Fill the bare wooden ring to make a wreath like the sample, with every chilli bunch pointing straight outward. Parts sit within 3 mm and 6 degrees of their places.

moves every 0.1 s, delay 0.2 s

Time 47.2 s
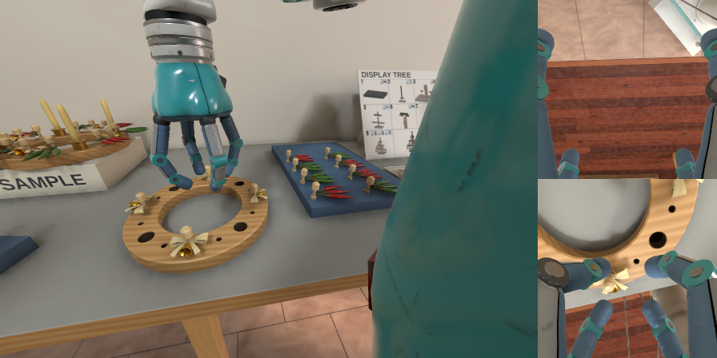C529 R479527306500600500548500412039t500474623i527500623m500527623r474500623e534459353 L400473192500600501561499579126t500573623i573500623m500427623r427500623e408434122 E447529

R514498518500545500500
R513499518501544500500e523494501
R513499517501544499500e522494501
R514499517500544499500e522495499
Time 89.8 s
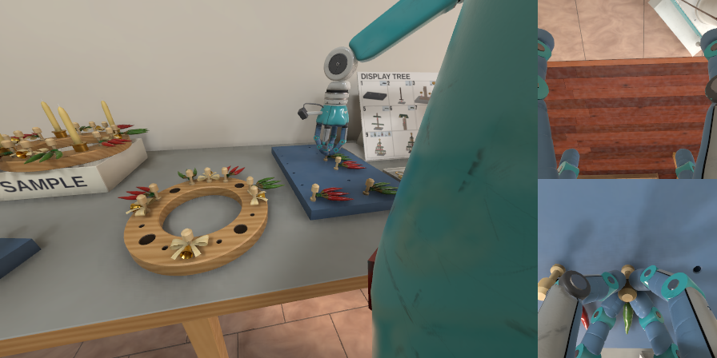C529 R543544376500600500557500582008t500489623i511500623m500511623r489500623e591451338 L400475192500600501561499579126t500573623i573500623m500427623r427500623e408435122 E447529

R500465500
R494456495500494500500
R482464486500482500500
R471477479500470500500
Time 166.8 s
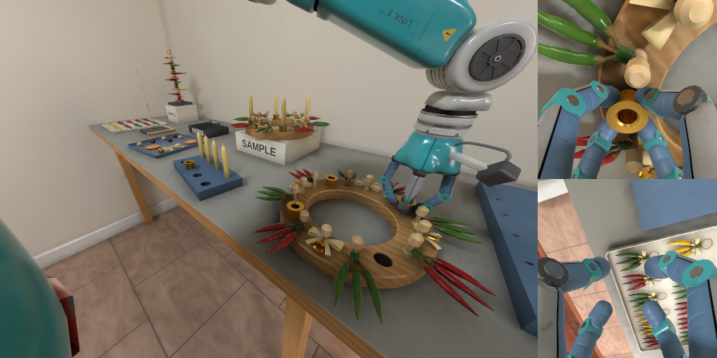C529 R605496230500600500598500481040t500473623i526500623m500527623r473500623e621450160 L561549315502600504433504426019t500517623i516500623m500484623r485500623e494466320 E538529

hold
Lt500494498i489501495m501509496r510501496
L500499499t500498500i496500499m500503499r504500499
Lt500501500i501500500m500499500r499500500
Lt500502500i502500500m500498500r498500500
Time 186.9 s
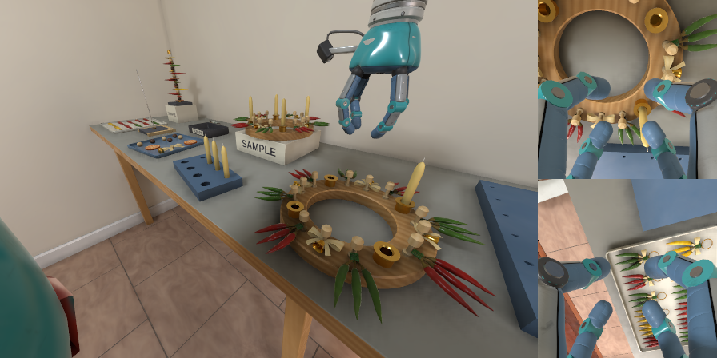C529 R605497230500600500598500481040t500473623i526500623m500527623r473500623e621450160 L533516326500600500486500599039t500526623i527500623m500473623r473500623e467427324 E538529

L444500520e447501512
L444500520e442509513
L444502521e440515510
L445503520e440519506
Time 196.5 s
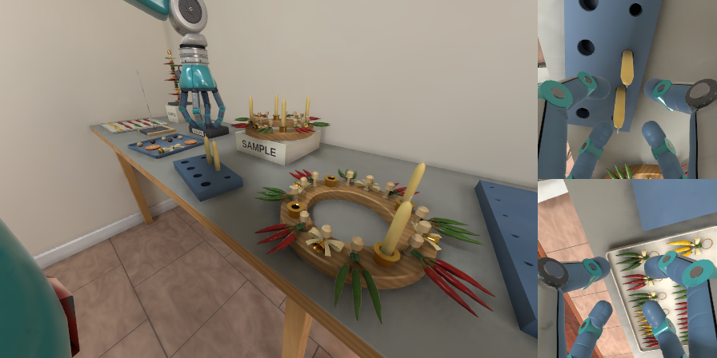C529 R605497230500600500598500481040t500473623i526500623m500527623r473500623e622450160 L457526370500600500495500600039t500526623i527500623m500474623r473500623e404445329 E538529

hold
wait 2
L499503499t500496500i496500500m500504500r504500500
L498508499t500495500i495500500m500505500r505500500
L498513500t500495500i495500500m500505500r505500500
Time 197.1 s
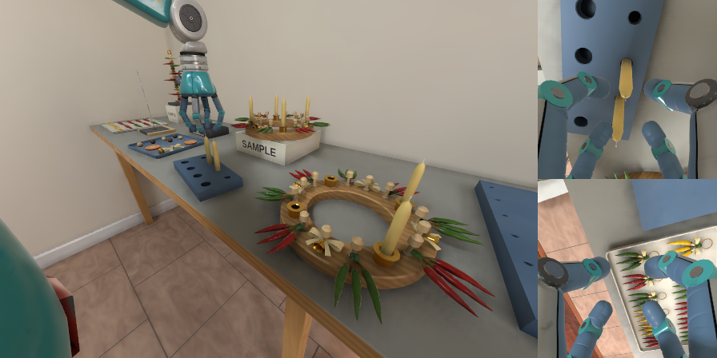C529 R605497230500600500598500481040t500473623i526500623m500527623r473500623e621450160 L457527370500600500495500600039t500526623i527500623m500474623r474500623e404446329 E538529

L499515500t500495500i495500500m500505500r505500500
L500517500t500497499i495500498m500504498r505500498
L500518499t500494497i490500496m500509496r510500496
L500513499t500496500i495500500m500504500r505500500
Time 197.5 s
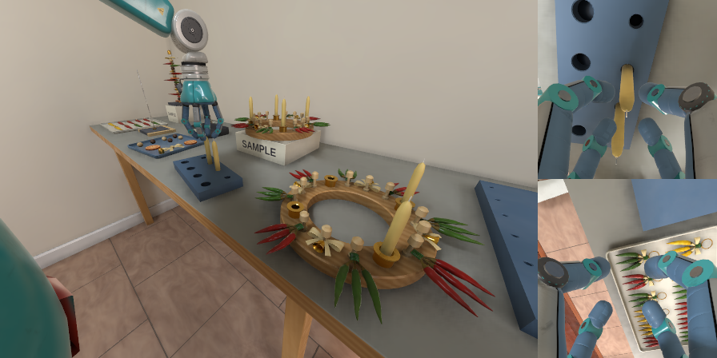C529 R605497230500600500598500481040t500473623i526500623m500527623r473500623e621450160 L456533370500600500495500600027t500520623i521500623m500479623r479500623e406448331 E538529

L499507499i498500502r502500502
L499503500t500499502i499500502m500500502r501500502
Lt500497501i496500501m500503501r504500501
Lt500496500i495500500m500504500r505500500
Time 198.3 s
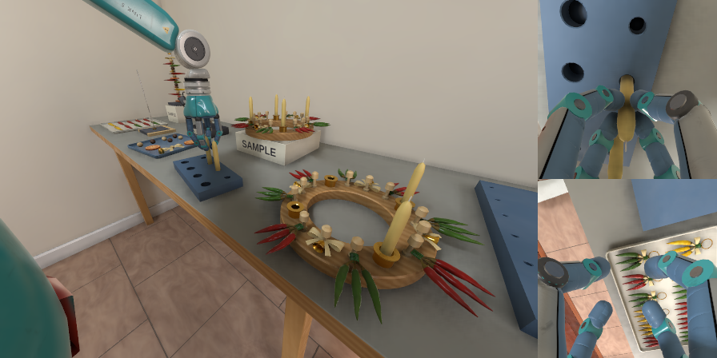C529 R605497230500600500598500481040t500473623i526500623m500527623r473500623e621450160 L456539370500600500495500600011t500511623i512500624m500487623r488500624e407449332 E538529

L500476500t500494496i488500493m500510494r512500493e496492495
L502456499t500492494i484500491m500515491r516500491e493485491
L516456494500496500500m500513493
L533467490500492500500
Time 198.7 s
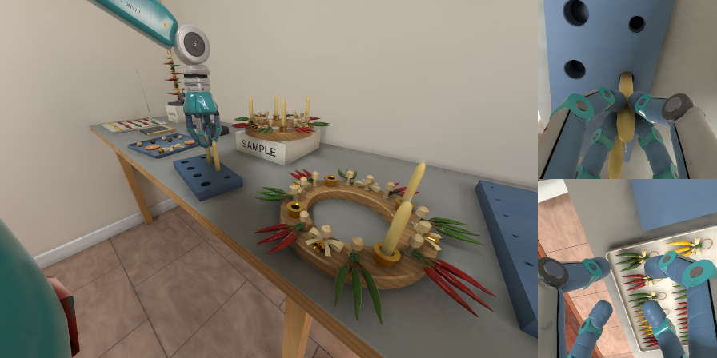C529 R605497230500600500598500481040t500473623i526500623m500527623r473500623e621450160 L457532370500600500495500600008t500510623i511500624m500488623r489500624e405446329 E538529

L547480486500488501500r514500492
L556488483500486501500i486500492
L559493481500485500500
L559496480500485499500e547491509
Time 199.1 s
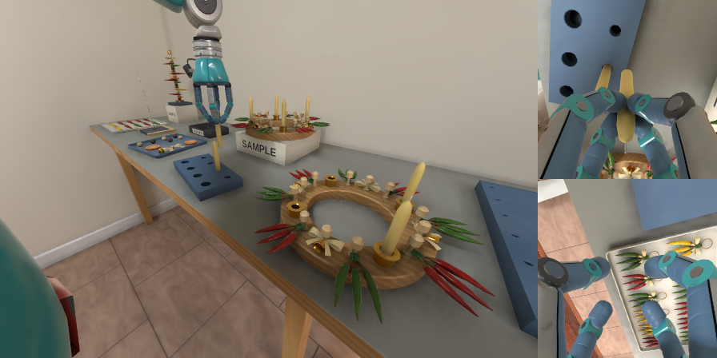C529 R605497230500600500598500481040t500473623i526500623m500527623r473500623e621450160 L476520365499600500479500598008t500510622i511500623m500488623r490500623e416441333 E538529

L558497478500485499500
L557497476500485500500
L556498474500485500500
L555500473500485500500
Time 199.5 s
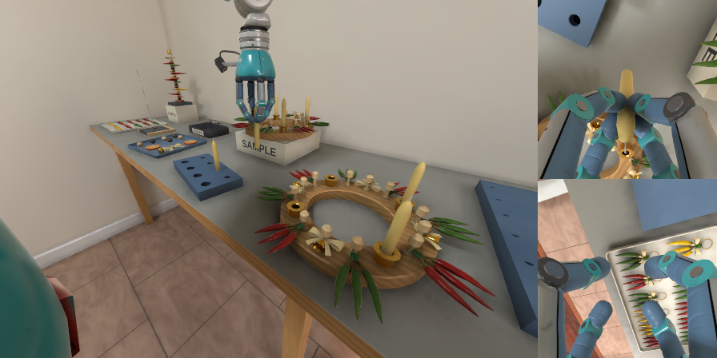C529 R605497230500600500598500481040t500473623i526500623m500527623r473500623e621450160 L499519357500600500460500592008t500510622i511500623m500488623r490500623e437438335 E538529

L553501473500486500500
L550504474501487500500
L541507477501489499500
L531510481500491499500
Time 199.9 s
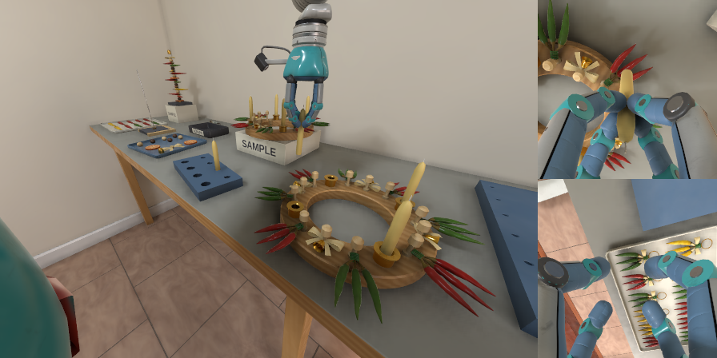C529 R605496230500600500598500481040t500473623i526500623m500527623r473500623e621450160 L522519345499600500441500581008t500510622i511500623m500488623r490500623e459439333 E538529

L519511488500494499500
L509511494500497500500
L502507498500499500500
hold
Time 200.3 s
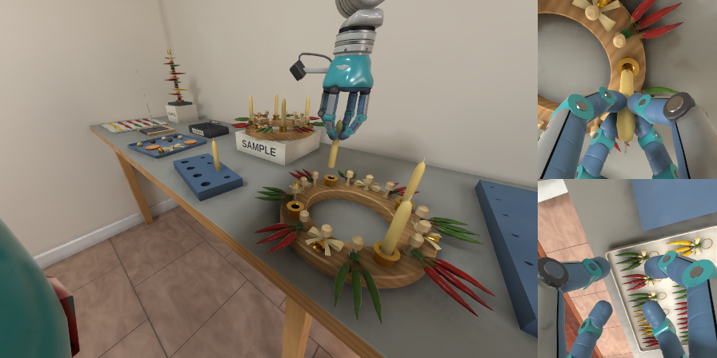C529 R605496230500600500598500481040t500473623i526500623m500527623r473500623e621450160 L535524338500600500432500574008t500510622i511500623m500488623r490500623e469442331 E538529

hold
hold
L499502501
L499506503e501502500
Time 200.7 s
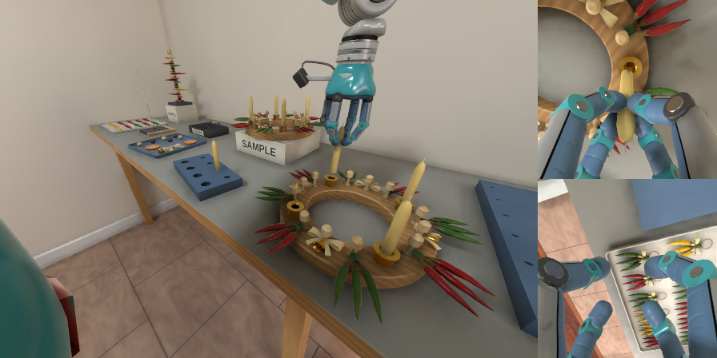C529 R605496230500600500598500481040t500473623i526500623m500527623r473500623e621450160 L535526338500600500432500573008t500510622i511500623m500488623r490500623e469442331 E538529

L499507502e503503500
L499507500e502503500
L499510500
L499513499
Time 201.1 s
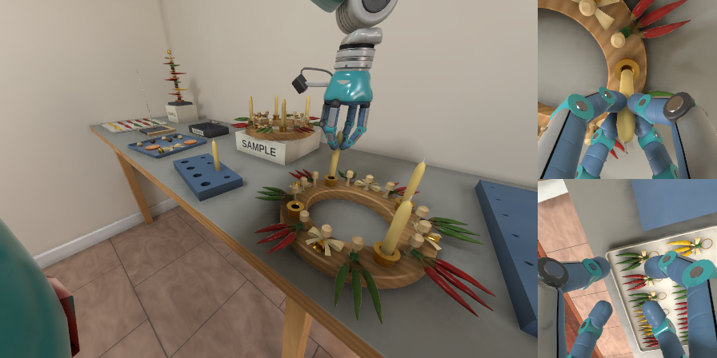C529 R605496230500600500598500481040t500473623i526500623m500527623r473500623e621450160 L535530339500600500432500573008t500510622i511500623m500488623r490500623e470443331 E538529

L499511499
L500507499
hold
hold
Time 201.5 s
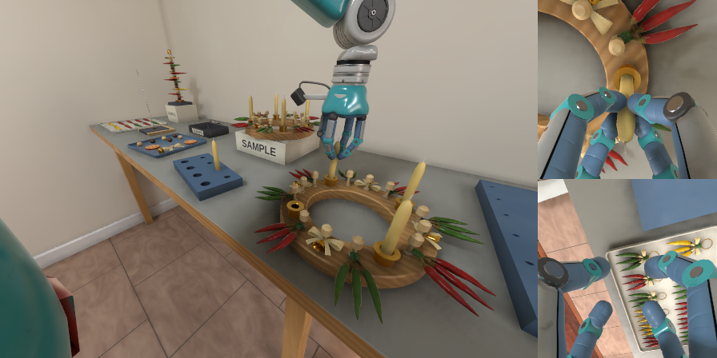C529 R605496230500600500598500481040t500473623i526500623m500527623r473500623e621450160 L535534339500600500432500573008t500510622i511500623m500488623r490500623e471446332 E538529

hold
L499499500t500497498i493499496m500507497r507499496
Lt500501500i499500500m500501500r501500500
L499498500t500501500i501500500m500499500r499500500
L499493499t500502500i503500500m500497500r497500500
L499474499t500503499i504500499m500496499r496500499
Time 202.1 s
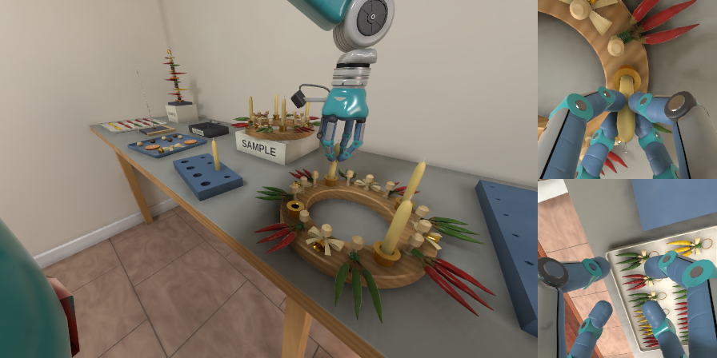C529 R605496230500600500598500481040t500473623i526500623m500527623r473500623e621450160 L535534339500600500432500573011t500511623i512500624m500487623r488500624e471446332 E538529

L497457500500501500500t500508500i509500500m500492500r491500500
L485459503500508500500t500513501i513500500m500487500r486500500
L470472507500516500500t500512501m500490501
L458484512500522500500r493500500
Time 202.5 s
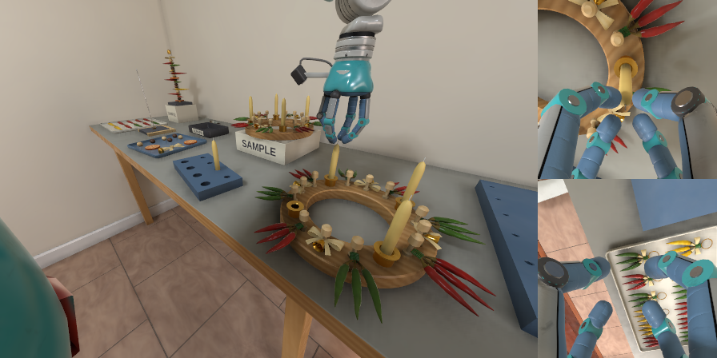C529 R605496230500600500598500481040t500473623i526500623m500527623r473500623e621450160 L532521340500600500436500577026t500519623i520500623m500480623r480500623e466439332 E538529

L451492514500526500500
L447497514500528500500m500499500
L447499514500529500500
L447501515499529501500
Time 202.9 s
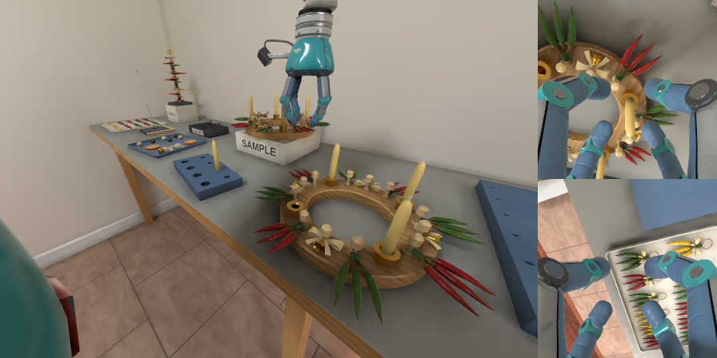C529 R605496230500600500598500481040t500473623i526500623m500527623r473500623e621450160 L509517346501600500473500596039t500527623i526500623m500474623r474500623e445437335 E538529

L448501515499529501500e453504497
L448502514500528500500e454505494
L449504514500528500500e455507492
L451507513500527500500e460508490
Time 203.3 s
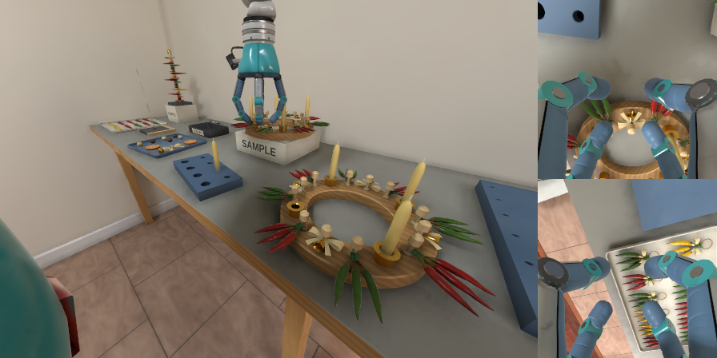C529 R606497230500600500598500481040t500473623i526500623m500527623r473500623e621450160 L486518353500600500516500599039t500527623i526500623m500474623r474500623e424439334 E538529

L455508513500525500500
L463510510500520500500
L472512507500515500500
L483512505500510500500
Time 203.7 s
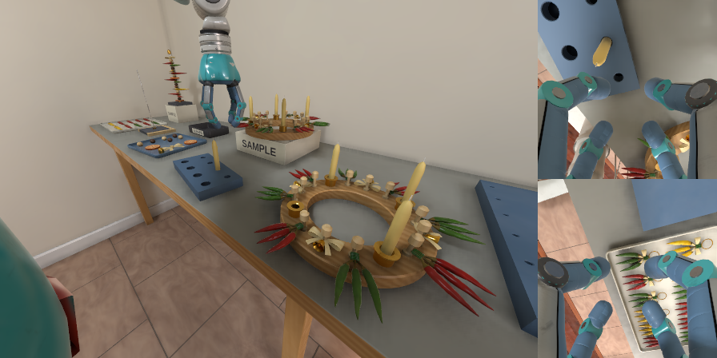C529 R605496230500600500598500481040t500473623i526500623m500527623r473500623e622450160 L468523358500600500547500588039t500527623i526500623m500474623r474500623e408443330 E538529

L491510502500505501500
L497505501
hold
hold
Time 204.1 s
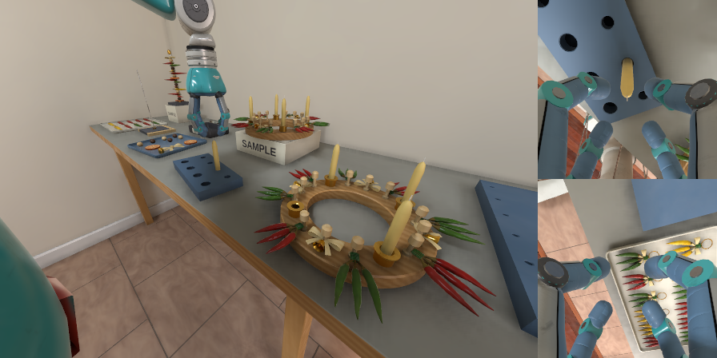C529 R605496230500600500598500481040t500473623i526500623m500527623r473500623e621450160 L465526359500600500553500585039t500527623i526500623m500474623r474500623e406445329 E538529

hold
L500499499
hold
L500499499
hold
L500499499
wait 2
L500504500t500496500i495500500m500505500r505500500
L500509499t500495500i494500500r506500500
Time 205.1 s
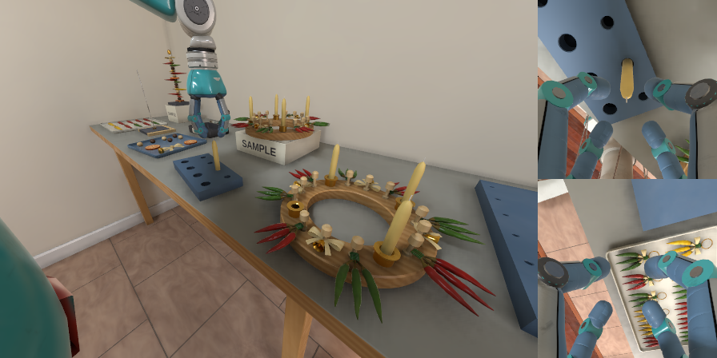C529 R605496230500600500598500481040t500473623i526500623m500527623r473500623e621450160 L465527359500600500553500585039t500527623i526500623m500474623r474500623e406445330 E538529

L499512499t500495500m500506500r506500500
L499514500500501499500t500497500m500503500r503500500
L499517500t500496499i493500498m500507498r507500498
L500518500t500497500i496500500m500504500r504500500
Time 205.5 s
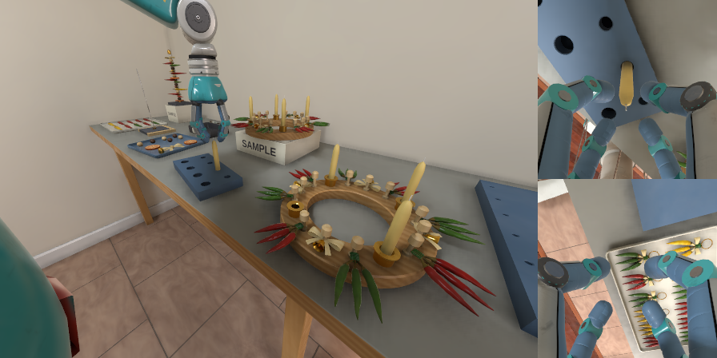C529 R605496230500600500598500481040t500473623i526500623m500527623r473500623e621450160 L465532359500600500554500584029t500521623i521500623m500479623r479500624e407446331 E538529

L500513499t500495500i495500500m500505500r505500500
L500508499i496500500m500504500r504500500
Lt500495500i495500500m500505500r505500500
Lt500495500i495500500m500505500r505500500
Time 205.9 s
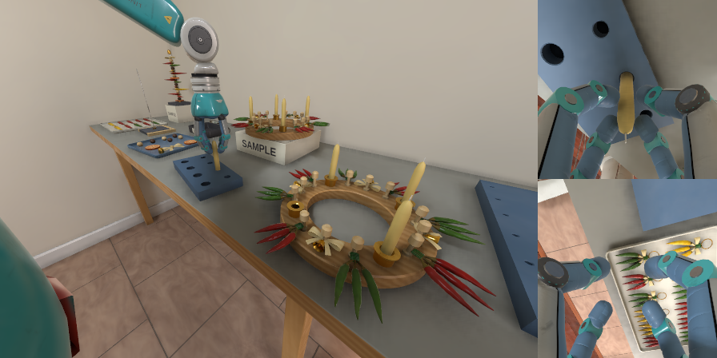C529 R605496230500600500598500481040t500473623i526500623m500527623r473500623e621450160 L465538359500600500554500584020t500517623i516500623m500484623r484500623e409449332 E538529

Lt500495500i495500500m500505500r505500500
Lt500495500i495500500m500505500r505500500
Lt500499499i498500499m500502499r502500499
Lt500496498i493500496m500507496r507500496
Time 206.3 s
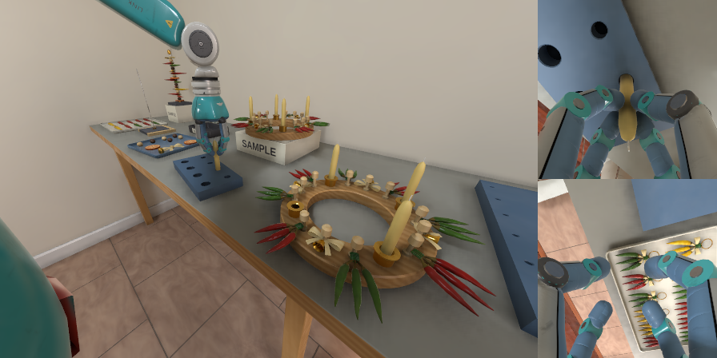C529 R605496230500600500598500481040t500473623i526500623m500527623r473500623e621450160 L465539359500600500554500584010t500512624i512500624m500488624r488500624e409449332 E538529

L499496499t500493496i488500493m500512493r512500493
L499476499t500491495i486500492m500513492r514500492
L501457498500501500500
L511456488500507500500e497485493
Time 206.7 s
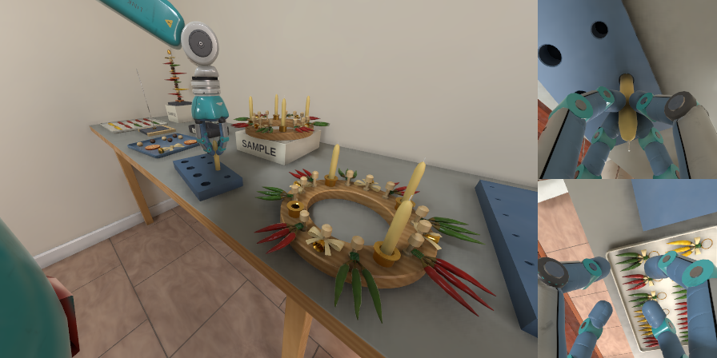C529 R605496230500600500598500481040t500473623i526500623m500527623r473500623e621450160 L465535359500600500554500584008t500511623i511500623m500490623r489500623e407448331 E538529

L521467477500514500500i487500493e506486498
L531479468500520501500e515490504
L537488462500524501500e524491508
L540493459500526500500e531491509
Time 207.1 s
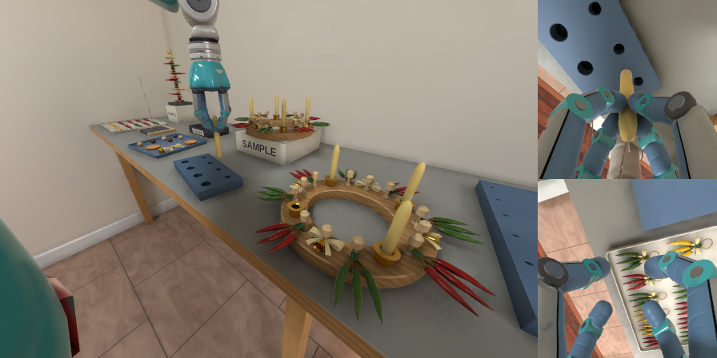C529 R606497230500600500598500481040t500473623i526500623m500527623r473500623e621450160 L472521353500600500565500576007t500511623i511500623m500490623r490500623e409442330 E538529

L541495458500527499500e536492509
L541497458500527500500e540493509
L540499458500526500500e545494508
L538502460499525500500e546497506
